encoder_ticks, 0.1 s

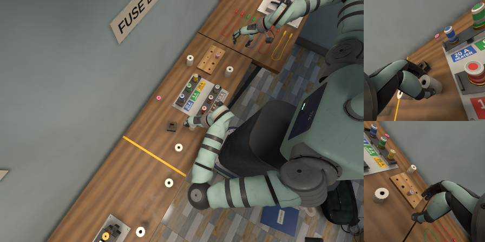R joints 43 95 -43 134 76 -63 73, 426 -298 152, 0 0 -100, 99 16 0, 47, tips 12 10 105, 18 69 106, 3 69 106. L joints 52 48 -59 127 76 -134 149, 429 163 62, 0 0 -100, -91 -42 0, 28, tips 13 -18 104, 18 -59 105, 4 -59 105. Torso joints 251. Base. Camera 370 397 860, 14 -27 -95, -86 -51 2
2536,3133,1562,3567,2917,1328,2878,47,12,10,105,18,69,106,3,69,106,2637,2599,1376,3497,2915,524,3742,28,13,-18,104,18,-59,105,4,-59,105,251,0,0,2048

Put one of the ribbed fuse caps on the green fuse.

2536,3133,1562,3566,2917,1329,2877,47,12,10,105,18,69,106,3,69,106,2717,2532,1367,3428,3030,429,3848,13,15,-42,97,17,-44,101,4,-50,102,251,0,0,2048
